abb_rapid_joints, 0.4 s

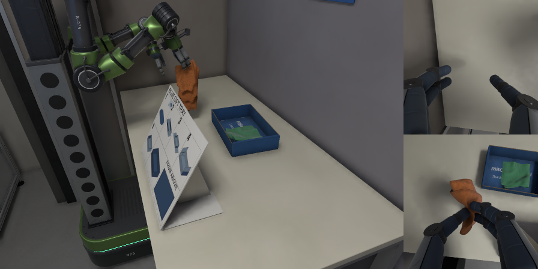R joints 1 -12 139 46 -106 91, 411 -140 283, 39 7 -92, 18 -98 0, 1, tips 0 -10 147, 12 7 147, -12 10 147. L joints 8 -22 128 30 -100 73, 369 227 162, 31 18 -93, -14 -96 -23, 66, tips 0 42 146, 12 -41 146, -12 -41 147. Torso joints 748. Base. Camera 156 -1223 625, 24 81 -53, 95 -30 -4
T_ROB_R: MoveAbsJ [1.0,-12.3,138.7,46.0,-106.1,91.3], vmax, fine, tool0;
T_ROB_R: g_MoveTo 1.0;
T_ROB_R: Set_thumb [0.0,-9.6,146.5];
T_ROB_R: Set_index [11.5,7.0,147.3];
T_ROB_R: Set_middle [-11.5,10.0,147.1];
T_ROB_L: MoveAbsJ [8.2,-22.2,128.4,30.1,-99.8,72.9], vmax, fine, tool0;
T_ROB_L: g_MoveTo 66.0;
T_ROB_L: Set_thumb [0.0,42.0,145.7];
T_ROB_L: Set_index [11.5,-41.2,146.4];
T_ROB_L: Set_middle [-11.5,-40.9,146.5];
Set_torso [747.5];
Set_base [0.0,0.0,0.0];

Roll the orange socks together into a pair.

T_ROB_R: MoveAbsJ [-7.3,-15.1,135.6,41.2,-101.1,92.1], vmax, fine, tool0;
T_ROB_R: g_MoveTo 0.0;
T_ROB_R: Set_thumb [0.0,8.3,137.7];
T_ROB_R: Set_index [11.5,-6.7,140.7];
T_ROB_R: Set_middle [-11.5,-3.4,141.5];
T_ROB_L: g_MoveTo 66.6;
T_ROB_L: Set_index [11.5,-41.3,146.3];
T_ROB_L: Set_middle [-11.5,-41.0,146.4];
Set_base [0.0,-0.1,0.0];
